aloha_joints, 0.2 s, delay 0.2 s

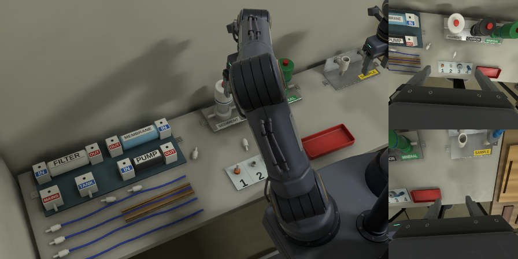R joints -41 12 -50 115 -12 55 -1, 371 -272 223, 0 0 -100, 0 -100 0, 60. L joints -15 20 5 100 -22 69 30, 428 138 274, 0 0 -100, 1 -100 0, 110. Torso joints 569. Base. Camera -337 638 1281, 55 -24 -80, -41 -91 0
[-0.267, 0.348, 0.083, 1.737, -0.382, 1.204, 0.518, 1.00, -0.719, 0.217, -0.872, 2.004, -0.216, 0.962, -0.020, 0.55, 0.569, 0.000, 0.000, 0.000]

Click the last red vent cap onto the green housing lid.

done
